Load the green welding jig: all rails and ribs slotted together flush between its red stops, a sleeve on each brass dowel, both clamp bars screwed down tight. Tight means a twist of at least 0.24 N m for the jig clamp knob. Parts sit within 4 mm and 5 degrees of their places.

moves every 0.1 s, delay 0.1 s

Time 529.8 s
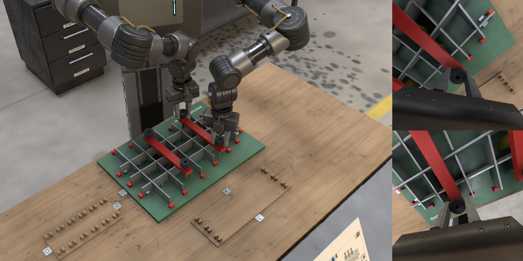C543 R494767553500600500412500452032e461669512 L526768518500600500596500473032e575670539

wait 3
R500500500500523500500 L500502500500523500500e497494498
R500500500500546500500 L500502500500547500500
R500500500500559500500 L500502500500559500500
R500500500500560500500 L500502500500560500500
R500500500500561500500 L500502500500561500500e494489497
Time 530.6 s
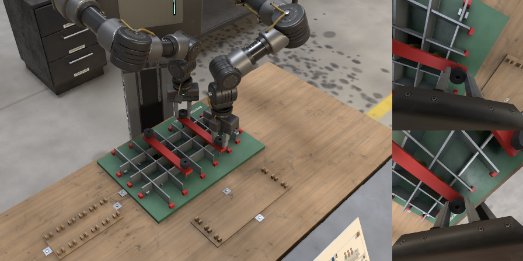C543 R494767553500600500401500511032e459673511 L526768518500600500564500423032e574667538

R499500500500560500500 L500502500500561500500
R499500500500559500500e501499501 L500502500500561500500
R499500500500560500500 L500502500500561500500
R499500500499560500500 L500502500500560500500
R499500500500560500500e502497501 L500502500500560500500e497500499
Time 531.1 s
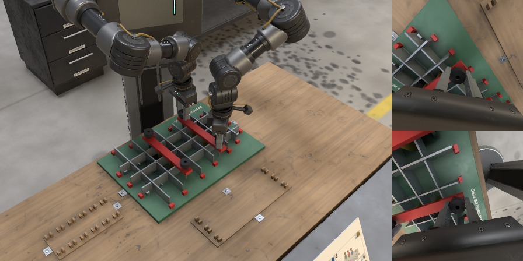C543 R494767553500600500460500592032e458676510 L526768518500600500465500406032e571661537

R499500500500559500500 L500502500500561500500
R499500500500560500500e501500501 L500502500500561500500
R499500500500561500500e501499501 L500502500500561499500e498503499
R499500500500560500500e503495502 L500502500500561500500
R499500501500559501500 L500502500500561500500e500502500
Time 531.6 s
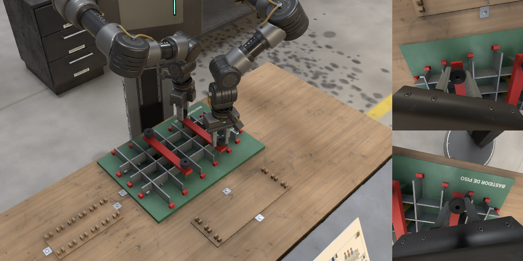C543 R494768553500600500559500581032e459674510 L526768518500600500401500483032e571661536

R499500501500559500500e500503500 L500502500500560500500e501504500
R499500501500561500500e502496501 L500502500500561500500
R499500501500560500500 L500502500500560500500e501502500
R499500501500560500500 L500502500500561500500e501502500
R500500501500560500500e500502500 L500502500500561500500
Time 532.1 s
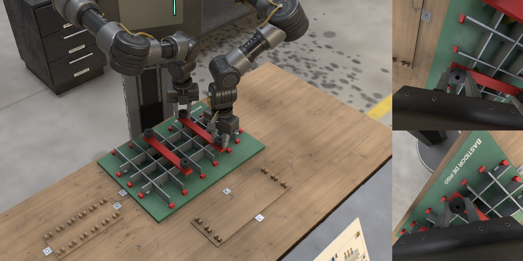C543 R494768553500600500600500490032e459675510 L526768518500600500435500576032e570661536

R500500501500560500500e502497501 L500502500500561500500e500501500
R500500501500561500500 L500502500500561500500e503504501
R500500501500560500500e500502500 L500502500500561500500
R500500501500560500500e500498500 L500502500500560500500
R500500501500560500500e500499500 L500502500500560500500
